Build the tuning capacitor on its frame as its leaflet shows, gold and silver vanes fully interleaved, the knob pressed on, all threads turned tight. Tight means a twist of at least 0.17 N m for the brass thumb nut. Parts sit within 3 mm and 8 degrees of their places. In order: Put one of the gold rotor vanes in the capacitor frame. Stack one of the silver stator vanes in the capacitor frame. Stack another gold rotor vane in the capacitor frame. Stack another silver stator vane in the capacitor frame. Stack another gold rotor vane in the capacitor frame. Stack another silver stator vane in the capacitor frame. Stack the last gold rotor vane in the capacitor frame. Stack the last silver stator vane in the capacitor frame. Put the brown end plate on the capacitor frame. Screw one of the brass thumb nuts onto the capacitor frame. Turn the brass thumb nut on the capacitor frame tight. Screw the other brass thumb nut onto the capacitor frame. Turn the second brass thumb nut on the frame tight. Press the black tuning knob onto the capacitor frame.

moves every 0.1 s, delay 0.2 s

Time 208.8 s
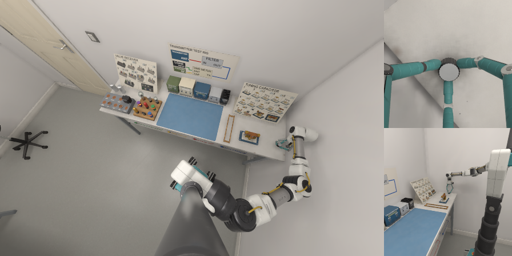C568 R683765319500600501482499598028t500482699i518511699m482511699e632678241

R439465514500487500500t500514496i483490494e505492487
R436467515499483500500t500516495i481489493m521487492e503492493
R434469515499481501500t500518494i478487491m523485491e502492499
R432477515499479501500t500519494i477486491m524485490e501494504
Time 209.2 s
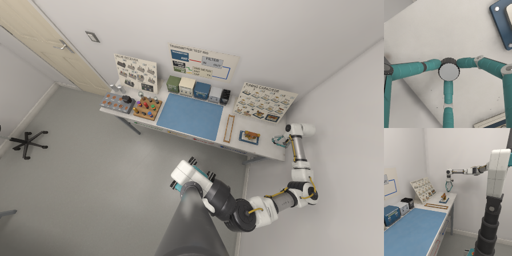C568 R665752323501600501471499596028t500482699i518511699m482511699e634675235

R431485516499479501500e498500508
R432493516500479501500t500515495i481489493m521487492e497503512
R436498514500479501500t500512496i485491494m517489494
R448501511500483500500
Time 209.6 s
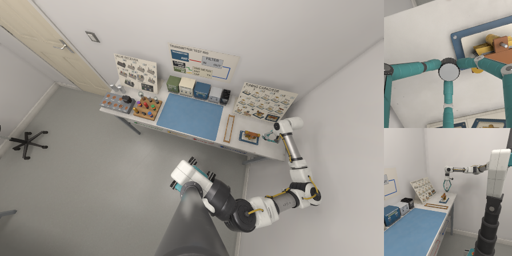C568 R641745329501600500447500585027t500482699i518511699m482511699e634675237

R463500508500487500500
R479500505
R490499502500497501500
hold
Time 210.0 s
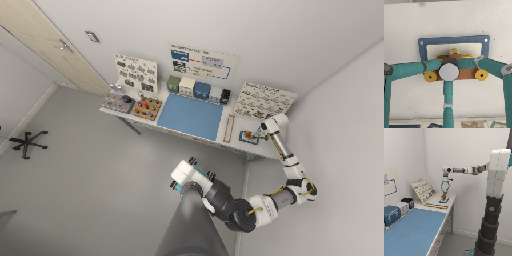C568 R624745332501600500431500573028t500482699i518511699m482511699e633676241

hold
hold
hold
hold
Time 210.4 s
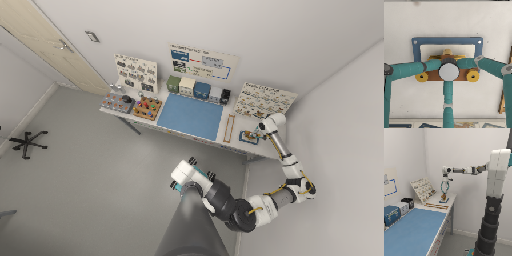C568 R623745333500600500430500572028t500482699i518511699m482511699e633676241

R500499500
hold
hold
hold
R498501499t500515495i481488493m521487492
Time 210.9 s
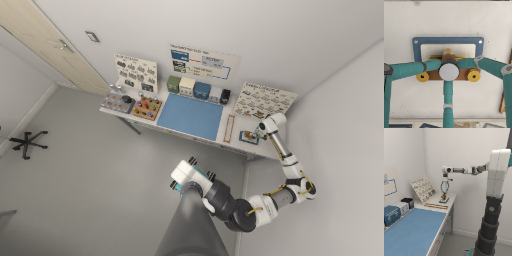C568 R623745333500600500430500572028t500482699i518511699m482511699e633676241

R499503497501500499500t500523491i471483487m531482486
R499505497t500525491i470482486m532481485
R499507498501500500500i469482486m532480485
R498509499t500523492i469481486
R498510500
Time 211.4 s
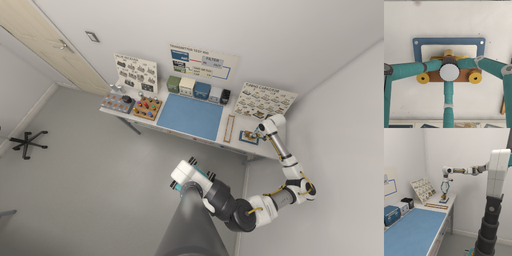C568 R623747332501600502430499572027t500483698i517511699m482511699e633677240

R498510500
R498510500
R498510500
R498512499t500525491i467480485m535479484
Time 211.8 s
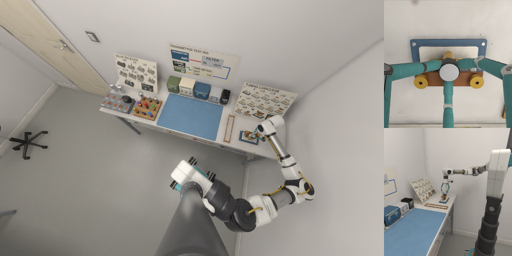C568 R623751332500600502430499572027t500483698i517511698m482511699e633679240

R498514499t500529489i463478482m539477481
R499516499t500534485i460476479m542475478
R498516499t500535485i458475478m544474477
hold
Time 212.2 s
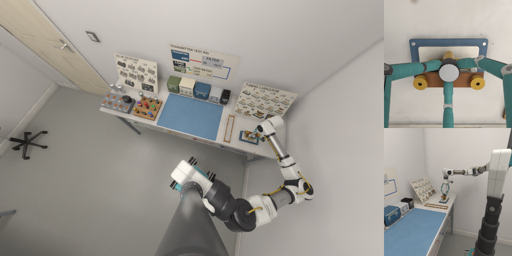C568 R624752333501600503430499572026t500483698i517511698m483511698e634680241

hold
R498511499
R498507499
R498503499
R498500499
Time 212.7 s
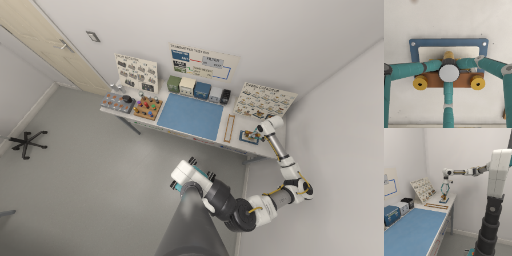C568 R625752334501600503430499572026t500483698i517510698m483511698e634680241

R498498499
R498497499
hold
Rt500532487i461477480m540476479
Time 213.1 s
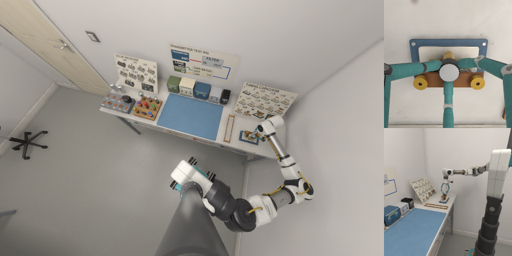C568 R624751333500600502430499572026t500483698i517511698m483511698e633679240

Rt500524492i470482487m532481486
R498497500
hold
Rt500525491
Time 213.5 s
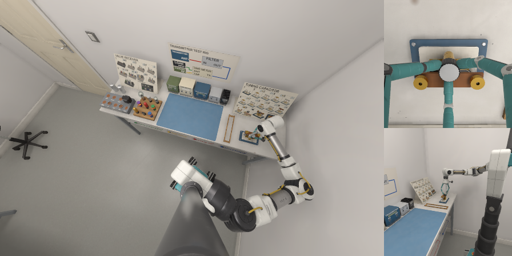C568 R623751332500600502430499572027t500482698i518511698m482511699e633679239

Rt500529489i466479484m536478483
R498498499t500515495i482489493m519489493
Rt500499500i500500501m500500501
Ri501501500m499500500
Rt500499500i501501500m499501500
R498498500t500499500i501501499m499501499
R498497500t500498500i502501500
R498492500t500490500i508504500m493504499
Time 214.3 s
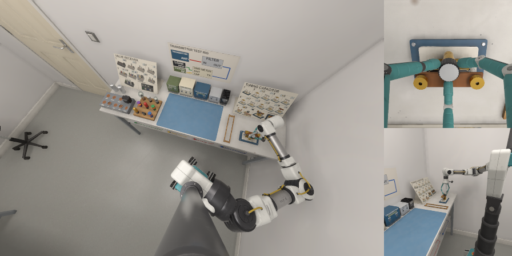C568 R623751332500600502430499572032t500480698i519512699m479513700e633679239

R499483500t500485501i512506501m488506501
R498471497t500483501i514507501m487507501
R494458493
R489452486507500495500i504502500
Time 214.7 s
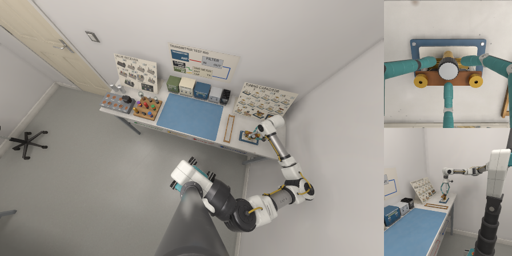C568 R623747332500600502430499572055t500467699i529517699m470518699e633677239

R485452479517500487500e512485453
R483458475527500480500
R483468476531500478500
R485478483528499482500
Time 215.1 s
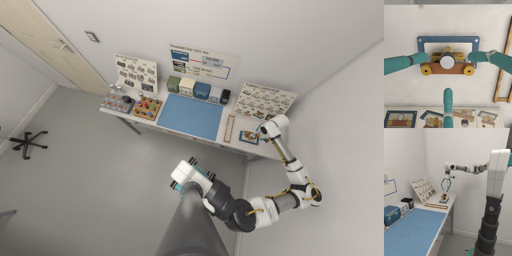C568 R621731327510598515430497572069t500459699i535520700m465521700e637672226

R489488492517499489500
hold
hold
hold
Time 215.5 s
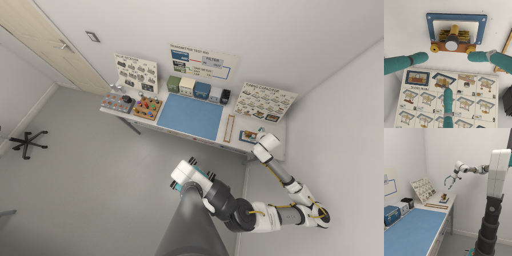C568 R618723325528586543429489569069t500459699i535520700m465521700e637674214

hold
hold
hold
hold
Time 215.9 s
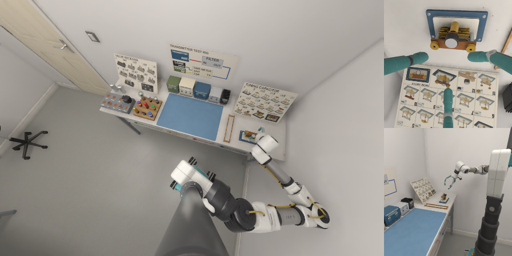C568 R618723325529586543429489569069t500459699i535520700m465521700e637674214

hold
hold
hold
hold
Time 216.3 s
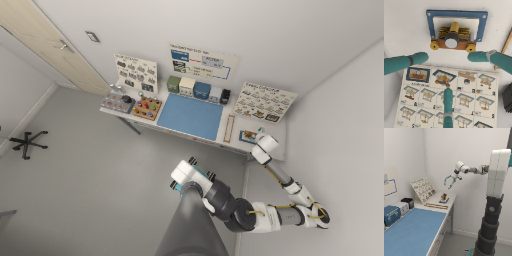C568 R618723325529586543429489569069t500459699i535520700m465521700e637674214

hold
hold
hold
hold
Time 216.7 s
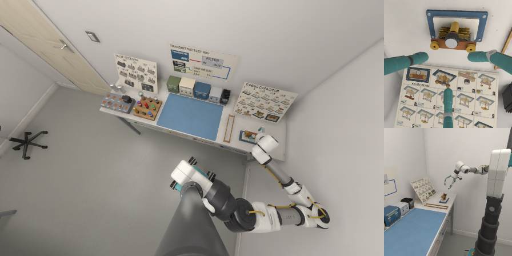C568 R618723325529586543429489569069t500459699i535520700m465521700e637674213

done
